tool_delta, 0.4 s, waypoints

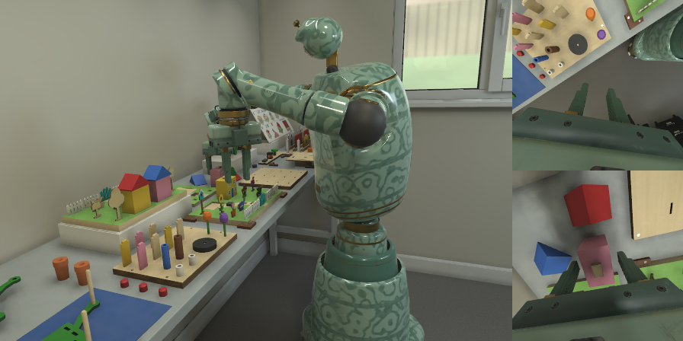R -163 380 1454, -1 100 0, 92 1 -40, 70. L -54 233 850, 0 100 -1, 93 0 37, 34. Base. Camera 420, -1 25 97, 100 5 0

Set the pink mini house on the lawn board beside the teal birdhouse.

R500500500500500500463 L500500500499501499500 B500499501
